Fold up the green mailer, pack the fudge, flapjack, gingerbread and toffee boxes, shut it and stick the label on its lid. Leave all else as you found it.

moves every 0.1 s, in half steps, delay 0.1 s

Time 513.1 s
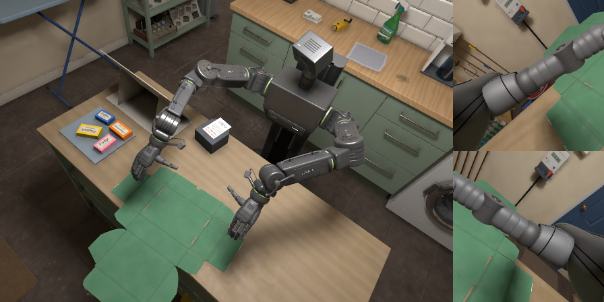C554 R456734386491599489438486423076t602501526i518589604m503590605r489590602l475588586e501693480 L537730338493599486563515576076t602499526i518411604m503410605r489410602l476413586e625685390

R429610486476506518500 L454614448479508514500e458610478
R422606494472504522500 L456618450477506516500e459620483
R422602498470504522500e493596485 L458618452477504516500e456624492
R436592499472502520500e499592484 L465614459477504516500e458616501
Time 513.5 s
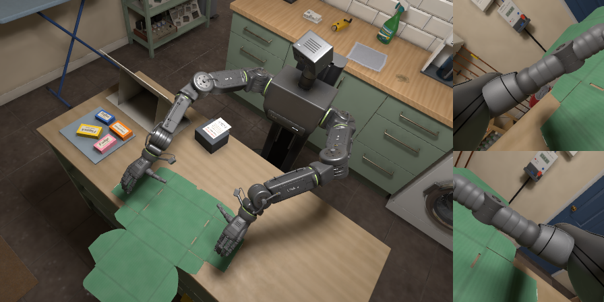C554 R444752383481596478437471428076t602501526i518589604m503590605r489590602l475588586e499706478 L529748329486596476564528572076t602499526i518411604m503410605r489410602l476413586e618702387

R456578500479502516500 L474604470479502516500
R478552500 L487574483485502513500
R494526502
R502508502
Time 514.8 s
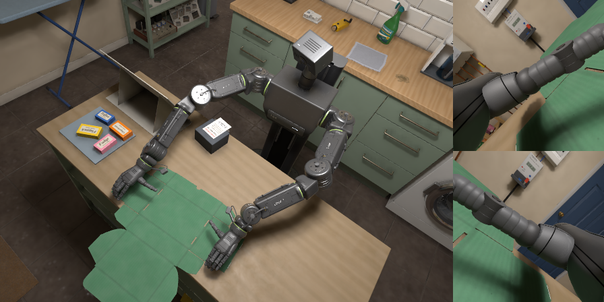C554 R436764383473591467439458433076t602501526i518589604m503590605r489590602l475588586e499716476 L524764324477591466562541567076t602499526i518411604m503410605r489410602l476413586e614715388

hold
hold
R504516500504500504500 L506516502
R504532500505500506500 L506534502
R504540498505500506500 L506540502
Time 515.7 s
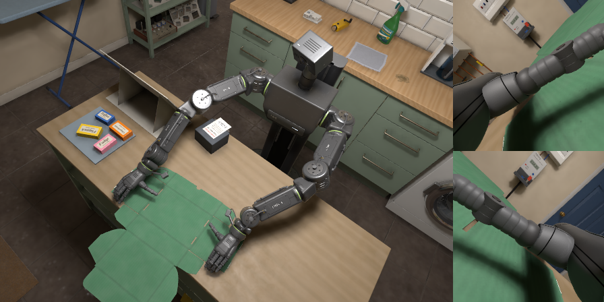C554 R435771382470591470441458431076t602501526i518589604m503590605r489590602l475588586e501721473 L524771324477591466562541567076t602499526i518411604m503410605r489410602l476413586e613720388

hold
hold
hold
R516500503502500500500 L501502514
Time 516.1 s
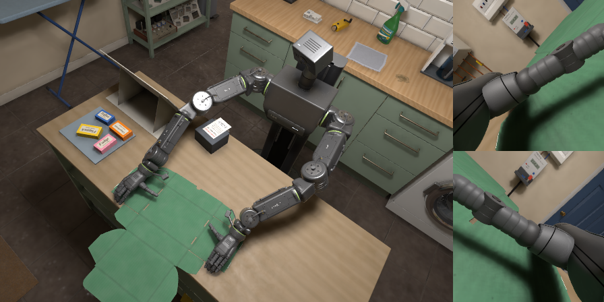C554 R436773382470591470441458432076t602501526i518589604m503590605r489590602l475588586e501722473 L524773324477591465562541567077t602499526i518410604m503410605r489410602l476413586e613721389

R528500504 L502502522
R540498505506498498500 L512500521502500496500
R548494504510496495500 L527498512504502494500
R558490503517496491500 L542496501509502491500
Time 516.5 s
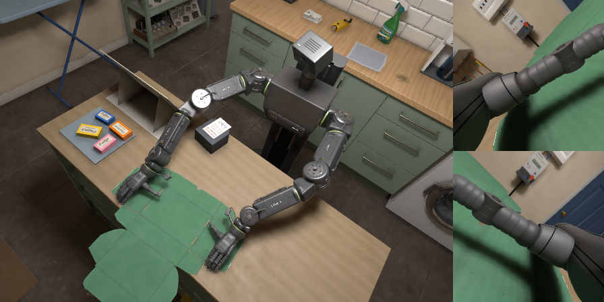C554 R440773383471591472441460430077t602501526i517590604m503591605r489590602l475588585e499719476 L525773326478591466563540567078t602499526i517410604m503409605r489410602l476413586e615719387

R566488503523494488500 L556494497511504489500
R580484505529492486500 L571492494513506485500m500502501
R592482507536488483500 L585490493516508481500m500503501
R598482510539486483500 L593486492518508475500e558452483
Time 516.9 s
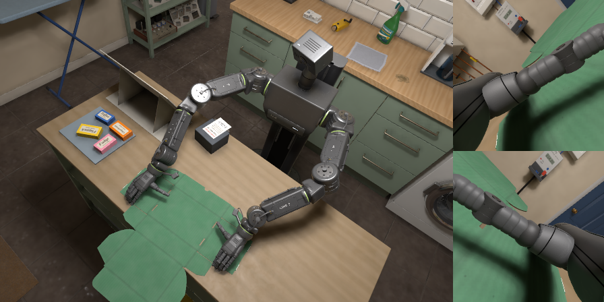C554 R451771383478596484441474424077t602501526i517591603m503590605r489590602l475588585e498713477 L535772325484595472567531567078t602499526i518409604m504408605r489410602l476413586e624715383

R597482512539484483500 L597486494522508472500e553454486
R597484514535484485500 L597484496523508470500m500504501
R597488516529482488500 L596484500523510470500
R599492520523482494500 L598488504520508474500m499505501
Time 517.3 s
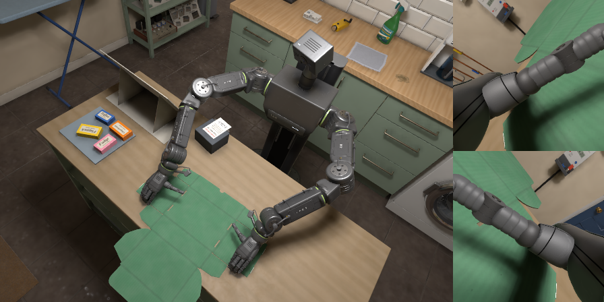C554 R466768386486599501446494416077t602501526i517591603m503591605r489590602l475588585e499707477 L551769324498598483574513566078t602499526i518410604m504408605r489410602l476413586e633707381

R599494522518480497500 L598492508514506477500m499505501
R600496526516480497500 L599494512509504483500i501500500m499506501
R598496528514478497500 L599496516507502487500i501499500m500506501e577476496
R598496532512476497500 L599498518505500486500
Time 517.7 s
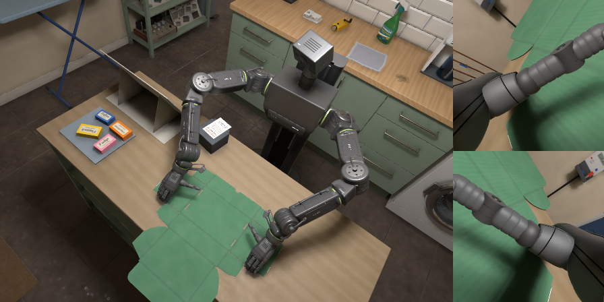C554 R482767389487599509456502410077t602501526i516591603m503590605r489590602l475588585e498702480 L566768326507599488577502564078t602499526i518410604m503409605r489410602l476413586e646704379

R596498534510474499500e497478516 L597498522505500488500i500499500
R593498536508478499500e497480518 L596498524505500488500m500504501
R593500538506482498500e499480516 L596498524505504488500i500501500e584504505
R593502540502484496500e497484514 L596500526505506490500i500502501m500501501e591512511
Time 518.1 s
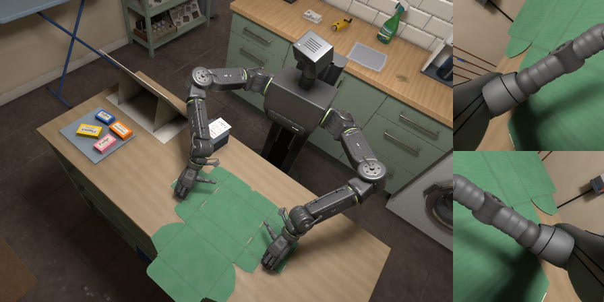C554 R497766395485598511468506406077t602501526i516591603m503590605r489590602l475588585e498699483 L582767329513599490577497564077t602499526i518410604m503409605r489410602l476413586e659701380

R593502542502486496500 L596500526505510492500i500501500m500501500
R591502544500486496500 L596502528504510496500i500499500m500503501
R591502544502486496500 L596502530504512498500i500498499m500504501
R591502546502486496500 L596502534502512498500i500497499m500504501
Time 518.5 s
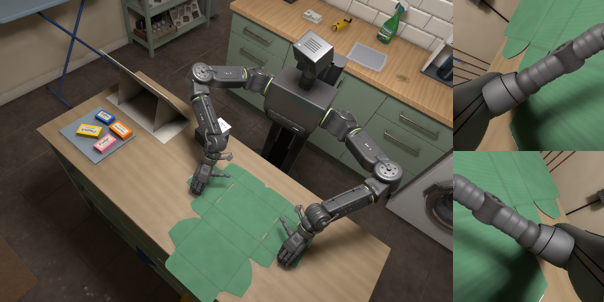C554 R512766401485598510475506403077t602501526i516591603m503590605r489590602l475588585e497696486 L597767333514599490581494559077t602499526i518411604m503408605r489410602l476413586e675703382

R587502545502486496500 L594502534502512498500m500505501
R575502542500488496500e502492504 L586502533502512498500
R561504535500490496500 L574502530504510498500i500501501m501502501
R538504523 L549502520
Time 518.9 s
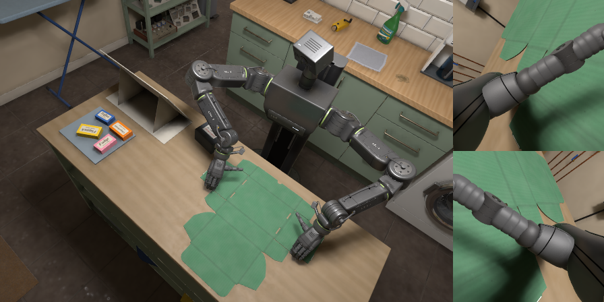C554 R524766407486599508482506402077t602501526i516592603m503590605r489590602l475588585e497695487 L611767338513599490585494553078t602499526i518409603m503409605r489410602l476413586e690706388

R521502514 L527504512
hold
hold
Lm500505501
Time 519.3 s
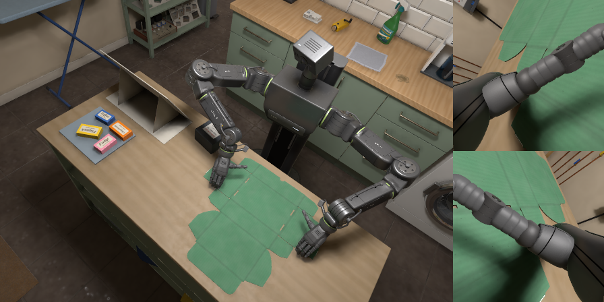C554 R527766409486599508483506402077t602501526i516592603m503590605r489590602l475588585e497695487 L614767340513599490585494552079t602499526i517410604m503405604r489410602l476413586e693707390

hold
Lm500506501
R498504500 L500502500
R496504500 L498502500 B499502500
R494502500 L496502500 B498503499
R492502499 L494502500m501504501 B498503499
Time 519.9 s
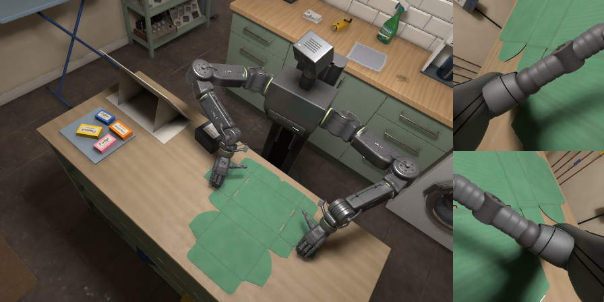C554 R527766409487599508483506402077t602501526i516592603m503590605r489590602l475588585e497695488 L614767340513599491585493552079t602499526i517410604m503407604r489410602l476413586e693707390

R490502501 L492502499 B498504499
R486504501502498500500 L488502499 B497505499
R484504499 L488504499m501503501 B497506499
R484504501 L488504501500498500500e481488490 B496506499
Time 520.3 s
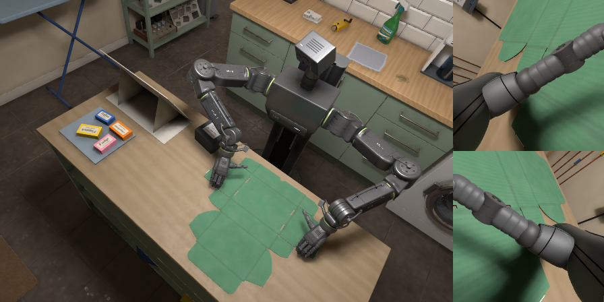C554 R527766409486599509484506402077t602501526i516592603m503590605r489590602l475588585e499695489 L614767340513599491586493551078t602499526i517410604m503407604r489410602l476413586e694707388

R480504498 L484504501m500503501e481488490 B496507499
R478504500 L482502501 B495508498
R476504498 L480502500500498498500m500504501 B495509498
R476502498 L480502500 B495509498
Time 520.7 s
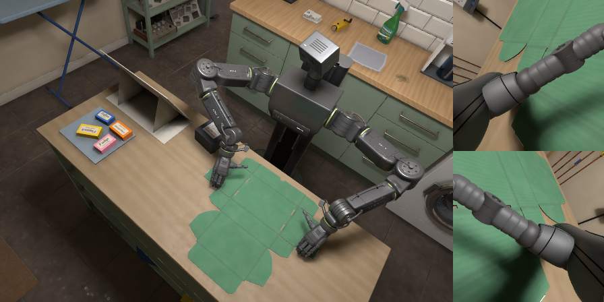C554 R527766409486599509483506402078t602501526i516592603m503590605r489590602l475588585e502695491 L614767340513599491586494551079t602499526i517410604m503406604r489410602l476413586e695705387

R474502500 L478502500 B495510498
R472504500500498500500 L476502502 B494511498
R470504500 L474502502m500503501 B493511498
R468502497 L472502502500498500500 B493511498
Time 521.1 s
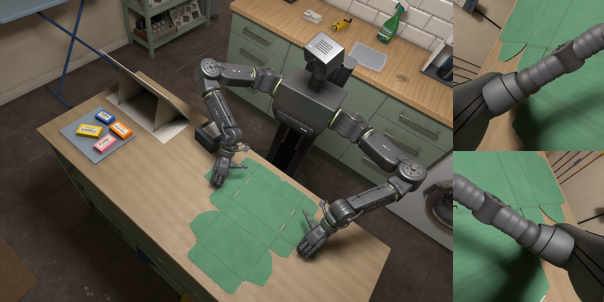C554 R528767409486599508483506402077t602501526i516592603m503590605r489590602l475588585e507696493 L615767340513599490586493551079t602499526i517410604m503406604r489410602l476413586e696704384

R466502499502498498500 L470502502500496498500 B493512498
R464502497 L468502501m500504501 B493513497
R464502499 L468502501 B493513497
R462504499 L468502501 B492514497
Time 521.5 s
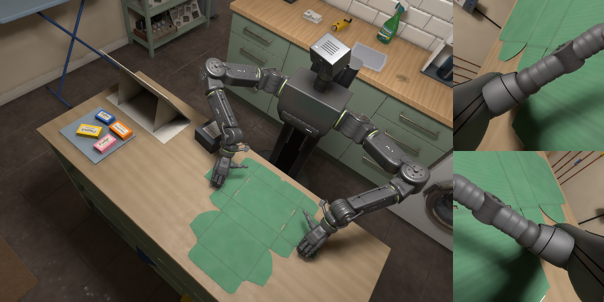C554 R528766409487599509484507402077t602501526i516592603m503590605r489590602l475588585e512697495 L615767340513599491586493551078t602499526i517410604m503407604r489410602l476413586e697703382

R462504499500498500500 L466504501500498500500m500503501 B492514498
R462504499e498504506 L466504501 B492514497
R460504497e500498502 L466504501500496500500 B492514497
R458504499e500500502 L464502503 B491515497
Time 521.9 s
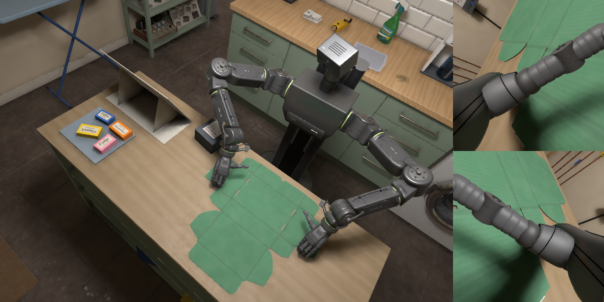C554 R528766409487599508484506402077t602501526i516592603m503590605r489590602l475588585e518697497 L615767340513599491586494551078t602499526i517410604m503407604r489410602l476413586e698703379

R456502498502498500500 L464502503m500502501 B491515497
R458502499 L464502503 B491515497
R456502498 L462502501m500503501 B491515497
R458504499 L462502503500496498500m500504501 B491515497
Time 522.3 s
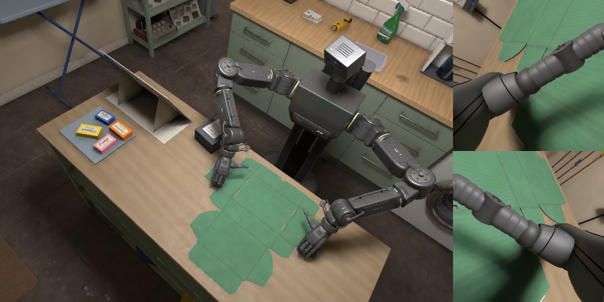C554 R528766409487599509484507402077t602501526i516592603m503590605r489590602l475588585e526698499 L615767340513599491586493551079t602499526i517410604m503406604r489410602l476413586e699702376

R458504499 L462502503 B492515497
R456504498500498500500 L462504503 B492516497
R456504498 L462504503e456496494 B491516497
R458504499 L464504501500498500500m500503501e458492497 B491515497
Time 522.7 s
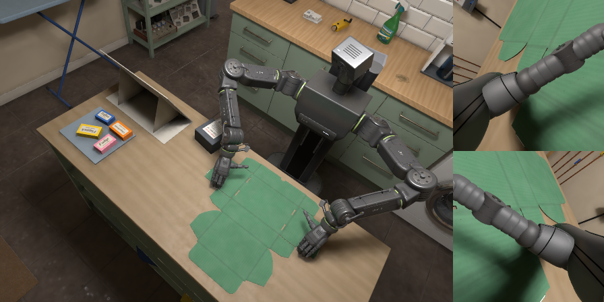C554 R528766409487599508484506402077t602501526i516591603m503590605r489590602l475588585e533699500 L615767340514599491586493551078t602499526i518410604m504407604r489410602l476413586e700702374

R458504499 L464504501 B492514497
R458502499502498500500 L464502501 B492514497
R458502499 L464502503m499503501 B492514497
R460504499 L464504503500496500500 B492514498
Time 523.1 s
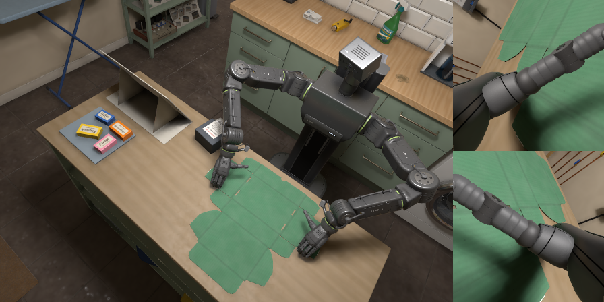C554 R528766409487599509484506402077t602501526i517591603m503590605r489590602l475588585e539700500 L615767340513599491586493551078t602499526i517411604m503407604r489410602l476413586e700701372

R460504499 L466504503 B492514498
R462504499 L466504501m500502501 B492514497
R462504499 L468502501 B492513497
R464504499502498502500 L468502501 B493512498
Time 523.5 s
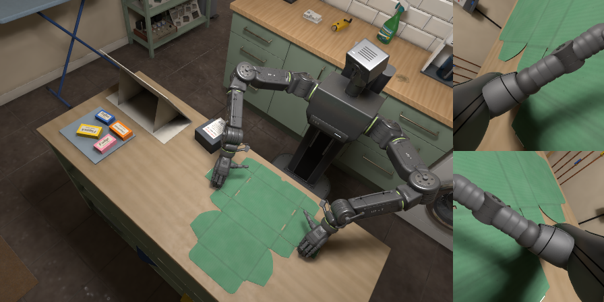C554 R528766409487599509483506402077t602501526i516591603m503590605r489590602l475588585e546702500 L615767340513599491586494551078t602499526i517410604m503407604r489410602l476413586e700701371

R464504499 L470502502500498498500 B493512498
R466504499 L470504502 B494511498
R468504499 L474504502m500503501 B494510498
R470504500500500500500 L474504502500498500500 B494510498
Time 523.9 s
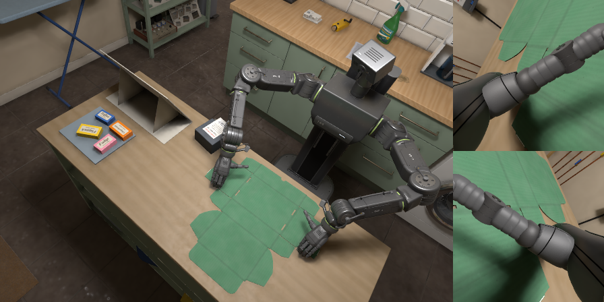C554 R528766409486599509484507402077t602501526i517591604m503590605r489590602l475588585e551703499 L615766340513599491586493551078t602499526i517411604m503407604r489410602l476413586e700701371

R472504500 L476504502 B494510498
R474504500 L476504502500498500500 B495509498
R474504500502500500500 L478504500 B496508498
R476504500 L480504502 B496507498
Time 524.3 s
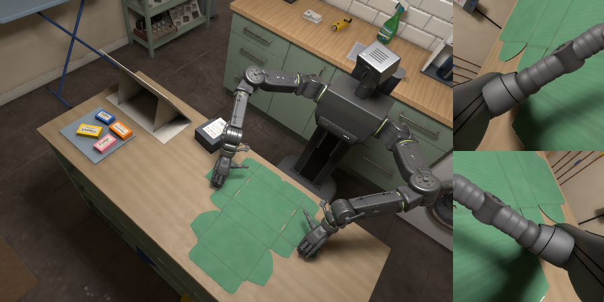C554 R528766409487599508484506402077t602501526i517591603m503590605r489590602l475588585e556705498 L615767340513599490586494551078t602499526i517411604m503408604r489410602l476413586e700702370

R478504500 L482504503 B496506499
R480504500 L484504503500498498500 B496506499
R482504501 L486504501 B497505499
R486504501 L488504501 B498504499
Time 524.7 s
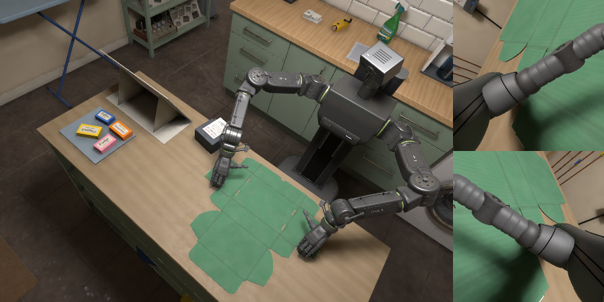C554 R528766409487599509484506402077t602501526i517591603m503590605r489590602l475588585e559706497 L615766340513599490585494551078t602499526i517411604m503408605r489410602l476413586e700702370

R486504501 L490504501 B498503499
L492504501 B498503499
R492504501502500500500 L494504502
R494504502
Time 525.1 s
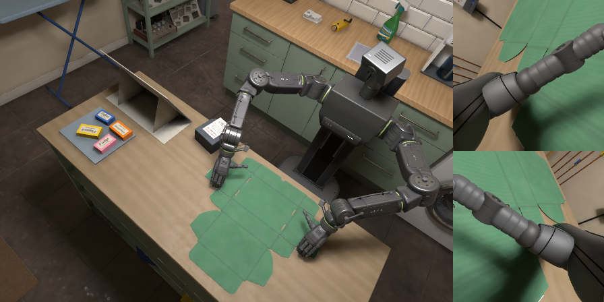C554 R528766409487599509484506402077t602501526i518591603m503590605r489590602l475588585e560706497 L615766340513599490585494552077t602499526i517411604m502409605r489410602l476413586e700702370

hold
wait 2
R500500500500500500500 L500500500500500500500
hold
hold
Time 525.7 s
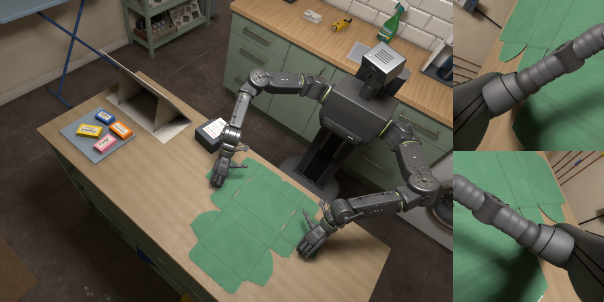C554 R528766409487599508484506401077t602501526i518591604m503590605r489590602l475588585e560707497 L614766340513599490585494552077t602499526i517411604m502410605r489410602l476413586e700702370

R500502502e500496494 Le494496500
Re501492492 L500502502e492492499
Re501488492 Le490490499
Re501486490 Le490488499
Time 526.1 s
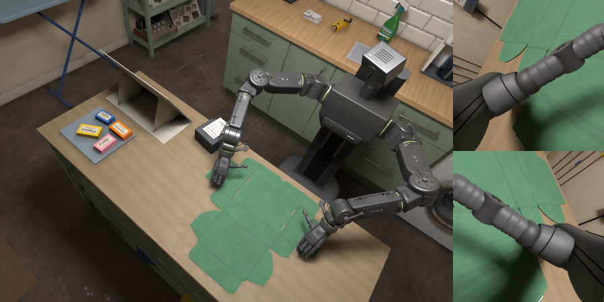C554 R527766409487599508484506401077t602501526i518590604m503590605r489590602l475588585e560705497 L614766339513599490585494552077t602499526i517411604m503410605r489410602l476413586e700701370

Re501484490 Le490486499
Re501482488 Le490484499
Re501480488 Le488482499
Re501478486 Le488482499
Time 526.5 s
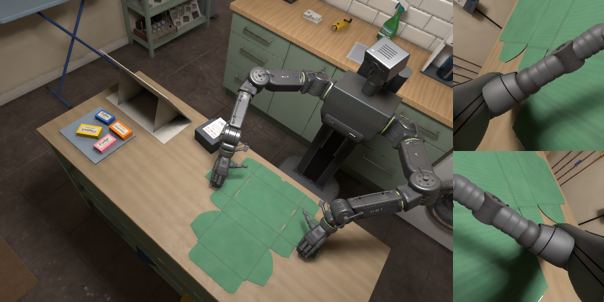C554 R527766409487599508484506401077t602501526i518591604m503590605r489590602l475588585e560702496 L614766340513599490585494552077t602499526i517411604m503410605r489410602l476413586e699698370

Re501476486 Le488480499
Re501474484 Le486478501
Re501476484 Le486480501
Re503478484 Le486480501
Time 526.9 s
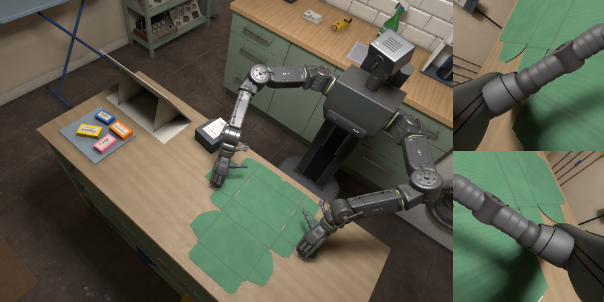C554 R527766409487599508484506401077t602501526i518590604m503590605r489590602l475588585e560697495 L614766339513599490585494552076t602499526i517411604m503410605r489410602l476413586e697694370

Re503476482 Le486480501
Re506476480 Le484478503
Re506474480 Le482476505
Re506476480 Le483478507
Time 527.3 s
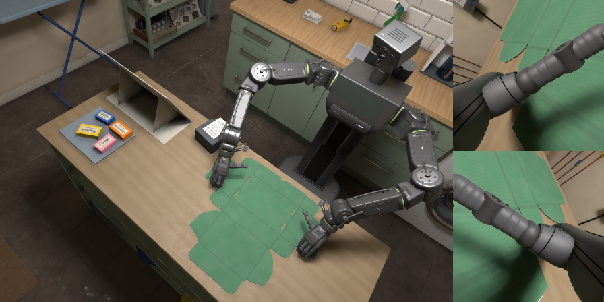C554 R527766409487599508484506401077t602501526i518591604m503590605r489590602l475588585e560693493 L614766340513599490585494552077t602499526i517411604m503410605r489410602l476413586e695690370

Re508478481 Le484480505
Re508480481 Le483480507
Re510482481 Le483482507
Re510482479 Le481482509
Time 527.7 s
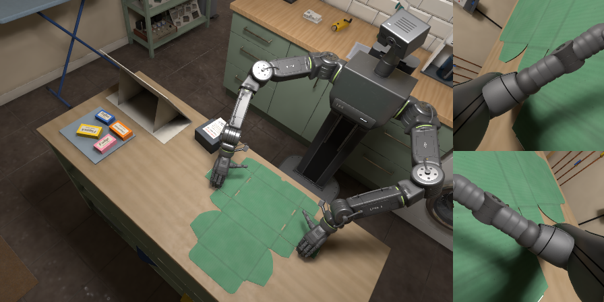C554 R527766409487599508484506401077t602501526i518591604m503590605r489590602l475588585e561689491 L614766340513599490585494552076t602499526i517411604m503410605r489410602l476413586e693686371

Re512484479 Le481482509
Re512484479 Le481482510
Re514486479 Le483484511
Re514488479 Le483486513
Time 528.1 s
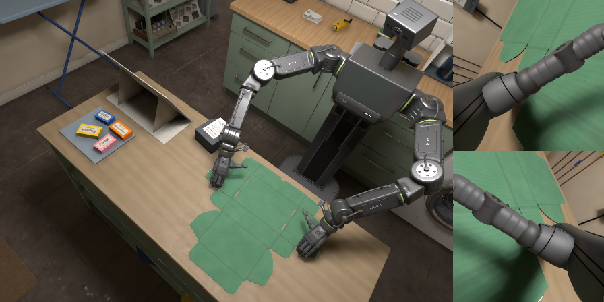C554 R527766409487599508484506401077t602501526i518591604m503590605r489590602l475588585e563686488 L614766340513599490585494552076t602499526i517411604m503410605r489410602l476413586e691683372

Re516490479 Le483488513
R502500500e513494483 L502500502e485490511
Re513496485 Le487492511
hold
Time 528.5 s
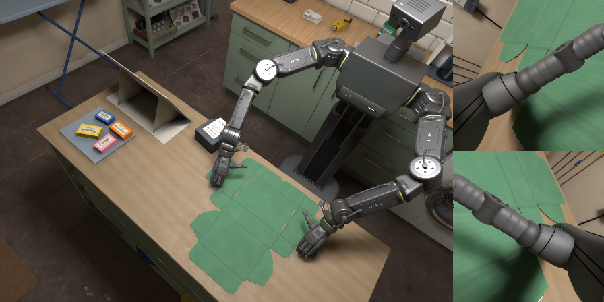C554 R527766409487599508484506401077t602501526i518591604m503590605r489590602l475588585e564684486 L614766340513599490585494552077t602499526i517411604m503410605r489410602l476413586e689681374

Re509498489 Le491496507
hold
Re507500491 Le494500505
hold
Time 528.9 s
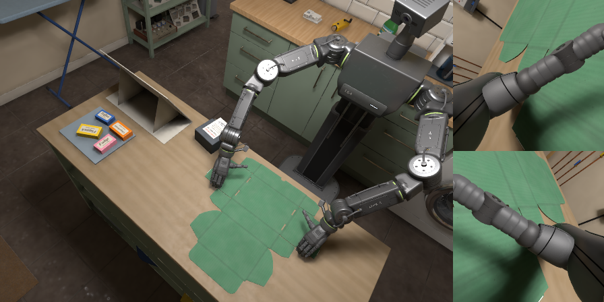C554 R527766409487599508484506401077t602501526i518590604m503590605r489590602l475588585e565684485 L614766340513599490585494552077t602499526i517411604m503410605r489410602l476413586e688680374

hold
hold
hold
R498492502502502500500
R494486500502506500500
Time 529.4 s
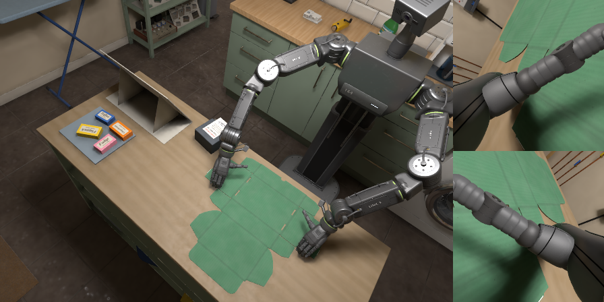C554 R527766409487599508484506401077t602501526i518591604m503590605r489590602l475588585e565683485 L614766340513599490585494552077t602499526i517411604m503410605r489410602l476413586e688680374

R492486497504518502500
R492490495504532504500
R495492494504540504500
R495496492503542506500e511490465 L502500502500498498500
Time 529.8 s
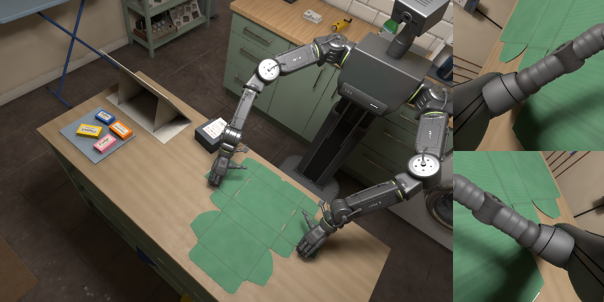C554 R526765408487598512471508405076t602501526i518589604m503590605r489590602l475588585e565680482 L614766339513599490585494552076t602499526i517411604m503411605r489410602l476413586e688680374

R495504494502532504500 L500502504500494498500
R496512498 L498502506500492498500
R506514500 L497504508500488498500
R516512503 L497506510500488496500
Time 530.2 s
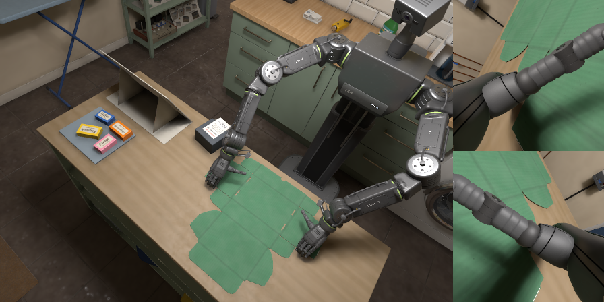C554 R525766408488598514458508410076t602501526i518589604m503590605r489590602l475588585e567680479 L613766340514599490583494555076t602499526i517411604m502411605r489410602l476413586e687680375

R527508508e495502512 L505506514
R541506511500498500500e490496521 L519506518
R564504521500494498500m502497501 L546506524502502498500m502501501
R584504533502490498500m502495501 L574506528502506498500m502506501
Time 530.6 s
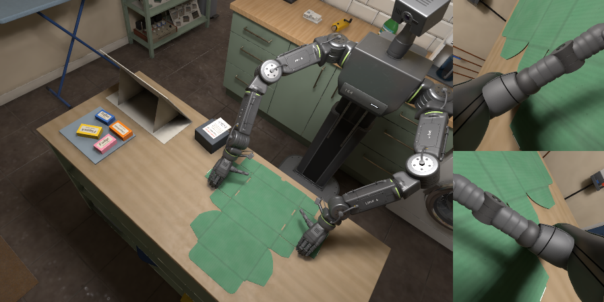C554 R530767409487598513458506410078t602501526i517590604m502593604r489590602l475588585e565679482 L615767342515598490581494558080t602499526i517409604m502405604r489410602l476413586e689679374

R597504544502488496500 L596504534502510498500m502510502
R600504548502486496500i501500500m502494501 L603504539504512498500m501510502
R598504552502484496500 L603504541506514498500i501500500e592484479
R596504554502484494500m501497501 L599504542506514498500m500505501e588482485
